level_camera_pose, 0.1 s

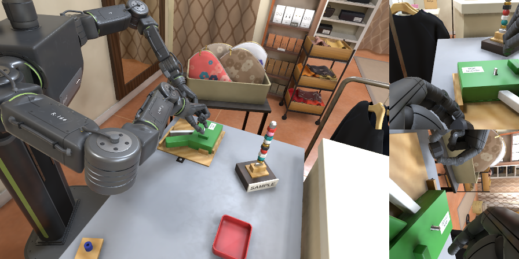R 71 502 634, 61 76 -24, 37 0 93, 12, tips 13 22 104, 13 56 105, 5 37 63, -8 34 55, -18 32 50. L 12 546 782, -8 78 -62, -99 -1 12, 18, tips 13 -24 104, 20 -56 105, 5 -54 105, -8 -36 47, -18 -35 43. Base. Camera 585, 5 63 78, 100 -8 0
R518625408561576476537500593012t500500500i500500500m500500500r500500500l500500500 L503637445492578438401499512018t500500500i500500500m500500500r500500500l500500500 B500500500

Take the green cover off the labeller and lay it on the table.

R517627408561576476537500593012i500501500 L503637445492578438401499512003t502488497i499508498m499505498l501501501
